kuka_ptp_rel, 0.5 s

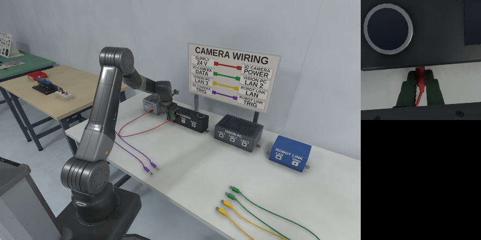R joints -3 51 71 -5 48 21, 690 -51 48, 18 -6 -98, -27 -96 0, 13. Torso joints 455. Base. Camera -287 -492 727, 78 30 -54, 35 -94 -2

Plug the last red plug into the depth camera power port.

PTP_REL {A1 0.35, A2 1.09, A3 -2.26, A4 0.44, A5 0.90, A6 -0.67}
GRIP(0.0)
